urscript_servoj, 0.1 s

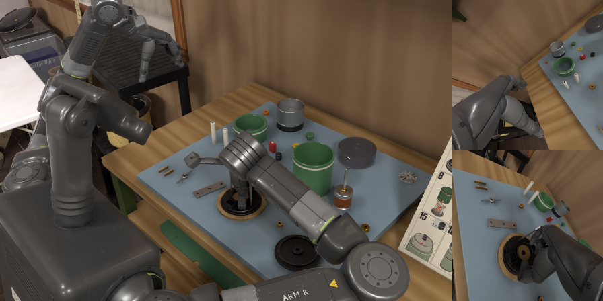R joints 101 31 -70 122 -109 82 -133, 441 -2 44, 1 0 -100, 73 68 0, 25, tips 17 19 106, 17 74 107, 6 44 66, -10 42 58, -22 41 53. L joints 107 56 -39 100 75 -115 33, 491 340 231, 0 0 -100, -100 0 0, 96, tips 15 12 123, 21 -106 124, 4 -106 125, -13 -107 122, -28 -104 102. Torso joints 146. Base. Camera -84 -587 745, 52 62 -59, 74 -67 -6
servoj([1.7575, 0.5340, -1.2186, 2.1312, -1.9043, 1.4346, -2.3163]) # right
rq_move(188) # right
set_thumb([0.017, 0.019, 0.106]) # right
set_index([0.017, 0.074, 0.107]) # right
set_middle([0.006, 0.044, 0.066]) # right
set_ring([-0.010, 0.042, 0.058]) # right
set_little([-0.022, 0.041, 0.053]) # right
servoj([1.8732, 0.9734, -0.6759, 1.7439, 1.3122, -2.0113, 0.5735]) # left
rq_move(0) # left
set_thumb([0.015, 0.012, 0.123]) # left
set_index([0.021, -0.106, 0.124]) # left
set_middle([0.004, -0.106, 0.125]) # left
set_ring([-0.013, -0.107, 0.122]) # left
set_little([-0.028, -0.104, 0.102]) # left
set_torso([0.146])
set_base([0.000, 0.000, 0.0000])

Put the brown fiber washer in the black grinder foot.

servoj([1.7570, 0.5333, -1.2199, 2.1302, -1.9046, 1.4352, -2.3164]) # right
rq_move(186) # right
set_index([0.016, 0.076, 0.108]) # right
set_little([-0.021, 0.041, 0.053]) # right
rq_move(33) # left
set_index([0.017, -0.106, 0.124]) # left
set_middle([0.004, -0.059, 0.110]) # left
set_ring([-0.013, -0.069, 0.118]) # left
set_little([-0.026, -0.084, 0.109]) # left
set_base([0.000, 0.000, 0.0002])
